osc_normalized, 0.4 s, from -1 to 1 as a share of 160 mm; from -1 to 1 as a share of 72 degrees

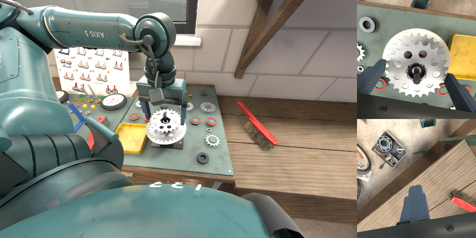R 361 -268 194, 0 0 -100, 0 100 0, 0. L 292 221 136, 0 0 -100, -37 93 0, 99. Base. Head 33 45. Camera 97 45 391, 59 39 -71, 55 -84 0

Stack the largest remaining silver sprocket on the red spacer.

[0.000, 0.000, 0.000, 0.000, 0.000, 0.000, 1.00, 0.006, 0.005, -0.027, 0.000, 0.000, 0.000, -0.59, 0.000, 0.000, 0.000, 0.000, 0.000]
